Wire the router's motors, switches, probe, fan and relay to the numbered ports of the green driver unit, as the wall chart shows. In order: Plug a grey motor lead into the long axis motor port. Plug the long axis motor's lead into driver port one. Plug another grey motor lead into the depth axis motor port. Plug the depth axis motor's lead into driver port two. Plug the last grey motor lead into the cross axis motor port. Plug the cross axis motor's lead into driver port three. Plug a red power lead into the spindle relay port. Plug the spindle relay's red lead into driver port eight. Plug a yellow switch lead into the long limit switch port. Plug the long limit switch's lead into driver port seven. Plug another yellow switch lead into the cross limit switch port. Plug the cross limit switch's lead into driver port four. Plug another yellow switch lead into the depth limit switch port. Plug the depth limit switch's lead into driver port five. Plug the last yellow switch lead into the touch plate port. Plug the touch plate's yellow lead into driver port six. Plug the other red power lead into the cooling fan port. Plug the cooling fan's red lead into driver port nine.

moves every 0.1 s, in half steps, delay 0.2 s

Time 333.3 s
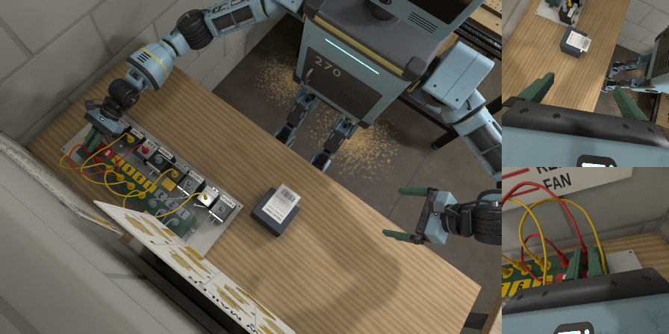C570 R385757350444540427421500561011e469724445 L603703293448581527546500589110e691697308

hold
hold
hold
hold
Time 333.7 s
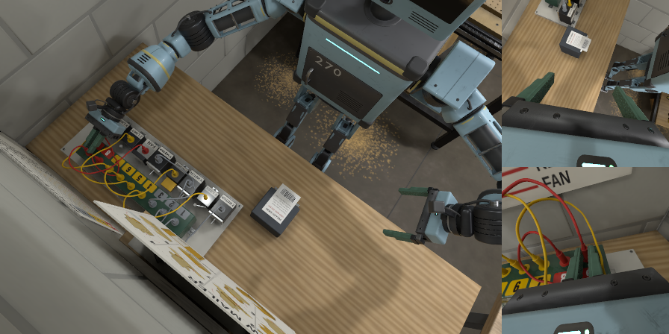C570 R385759350444538427421501561011e469725444 L604703293448581527546500589110e691698308

R500516500
R500504502507500496514
R500502500
hold
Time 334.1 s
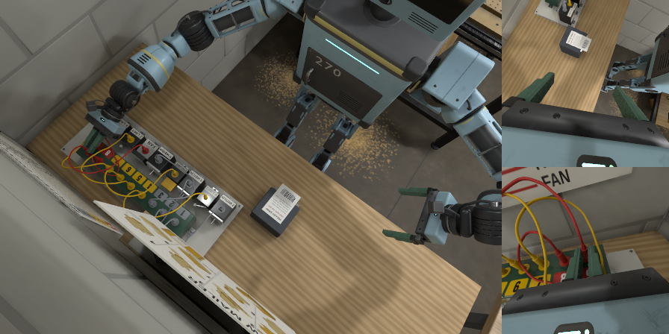C570 R385759350444540427421500561011e469725444 L603704293448581527546500589110e691698308

hold
R501496502
R506494508
R514486518
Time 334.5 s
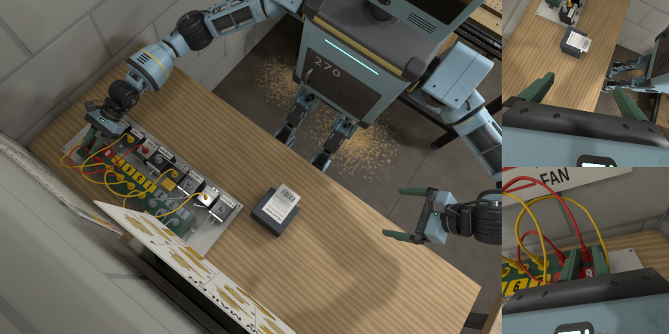C570 R385759350444542428421500561025e469725445 L603703293448581527546500589110e691698308

R525470533
R535450541
R537426544500496500500
R534408539500492500500e489450573
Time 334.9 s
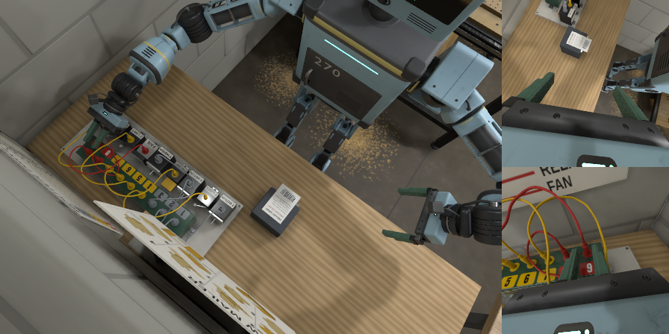C570 R389753356444542428421500561025e468725452 L603703293448581527546500589110e691697308

R533398535500488498500
R539402534500486498500
R558430549500484498500
R578460568500482498540
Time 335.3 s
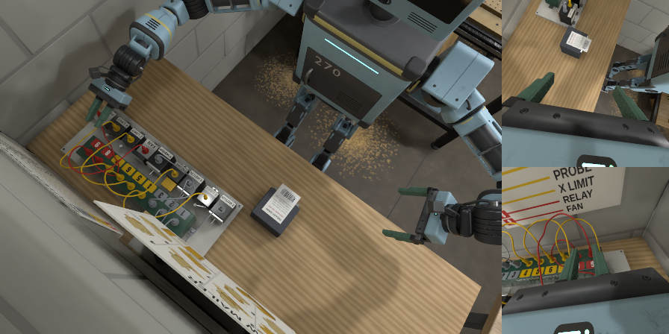C570 R396732364449541425417500556025e466716468 L603703293448581527546500589110e691697308

R590478579500482498540
R591488577500484498540
R574494561500488498540
R553498544500492498540
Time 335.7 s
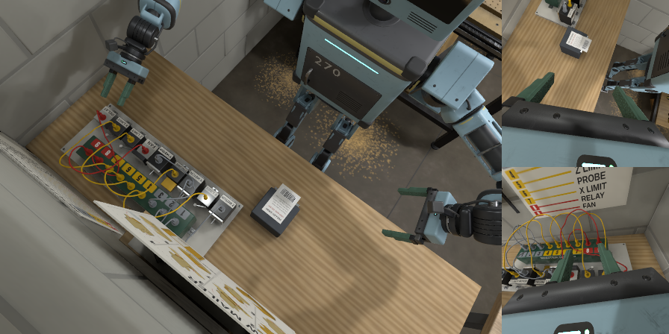C570 R413723379458542419411500546054e470700489 L603703293448581527546500589110e691697308

R527502523500496498535
R508502508
R502502500
hold
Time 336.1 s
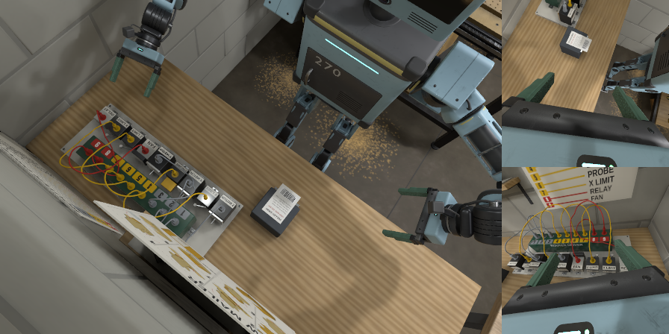C570 R423723387462542418409500542110e476683500 L603703293448581527546500589110e691697308

hold
hold
hold
hold
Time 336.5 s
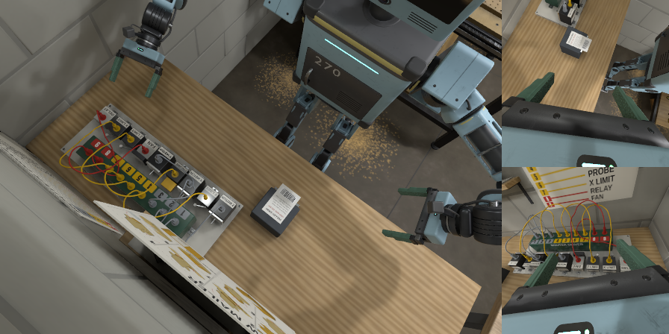C570 R423723387462542418409500542110e476683500 L603703293448581527546500589110e691697308

hold
hold
hold
hold
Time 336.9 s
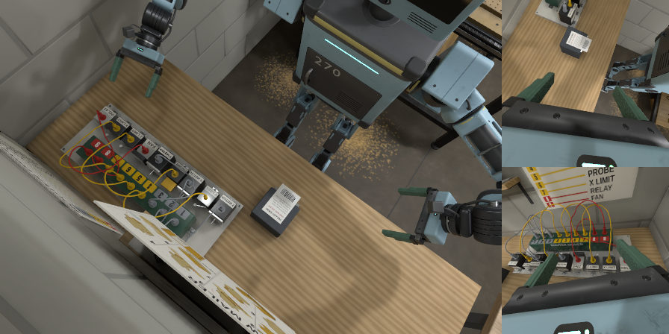C570 R423723387462542418409500542110e476683500 L603703293448581527546500589110e691697308

done
